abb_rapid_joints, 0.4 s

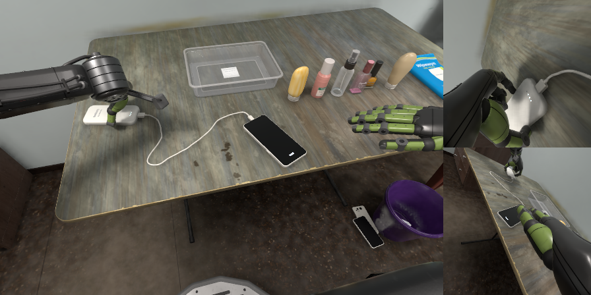R joints 95 121 -92 122 130 -62 -54, 270 -397 824, 12 20 -97, 67 70 22, 30, tips 56 104 74, 26 143 97, 4 153 102, -18 145 98, -40 122 85. L joints 95 26 -106 90 49 -72 53, 600 143 754, 10 43 -90, -97 24 0, 41, tips 15 -9 118, 15 -84 119, 7 -44 65, -10 -41 58, -22 -41 53. Torso joints 229. Camera 93 -20 1191, 60 -14 -79, -23 -97 0
T_ROB_R: MoveAbsJ [94.7,120.8,-91.7,121.7,129.6,-61.8,-54.2], vmax, fine, tool0;
T_ROB_R: g_MoveTo 29.6;
T_ROB_R: Set_thumb [55.8,103.6,74.3];
T_ROB_R: Set_index [26.4,143.4,97.2];
T_ROB_R: Set_middle [4.0,153.1,101.9];
T_ROB_R: Set_ring [-17.6,144.8,98.0];
T_ROB_R: Set_little [-39.8,122.3,85.5];
T_ROB_L: MoveAbsJ [94.9,26.2,-106.4,89.8,49.0,-72.0,53.1], vmax, fine, tool0;
T_ROB_L: g_MoveTo 40.6;
T_ROB_L: Set_thumb [15.3,-8.5,118.3];
T_ROB_L: Set_index [15.5,-84.2,118.6];
T_ROB_L: Set_middle [6.5,-44.1,65.2];
T_ROB_L: Set_ring [-9.8,-41.5,57.6];
T_ROB_L: Set_little [-21.6,-40.9,52.7];
Set_torso [229.1];

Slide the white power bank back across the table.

T_ROB_R: g_MoveTo 29.9;
T_ROB_R: Set_thumb [56.5,103.9,74.6];
T_ROB_R: Set_index [26.8,143.0,97.5];
T_ROB_R: Set_middle [3.3,153.4,101.5];
T_ROB_R: Set_ring [-17.5,144.9,97.8];
T_ROB_R: Set_little [-39.9,122.4,85.4];
T_ROB_L: MoveAbsJ [94.0,30.3,-105.8,83.7,52.8,-54.9,32.4], vmax, fine, tool0;
T_ROB_L: g_MoveTo 26.1;
T_ROB_L: Set_thumb [15.6,-20.4,117.3];
T_ROB_L: Set_index [16.7,-72.5,116.9];
T_ROB_L: Set_middle [6.5,-44.6,63.3];
T_ROB_L: Set_ring [-10.7,-42.6,56.0];
T_ROB_L: Set_little [-21.7,-42.2,50.9];
